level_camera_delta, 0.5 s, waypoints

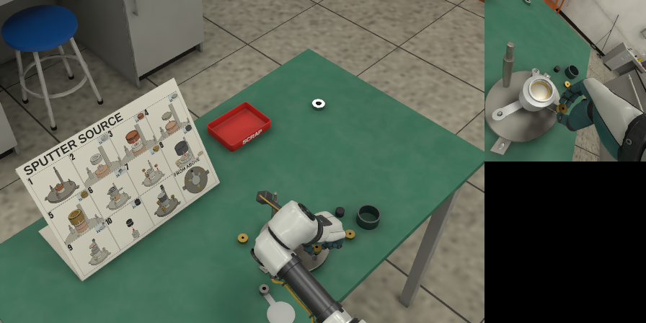R 159 1100 741, 0 100 -1, 74 0 68, 17, tips 16 31 124, 24 63 125, 6 62 125, -10 40 62, -21 40 56. Base. Camera 1166, -1 74 67, 100 1 0

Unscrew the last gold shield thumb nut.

R500497500501423501484t500515495i499491498m500493497r500501495l500501496 B500500500
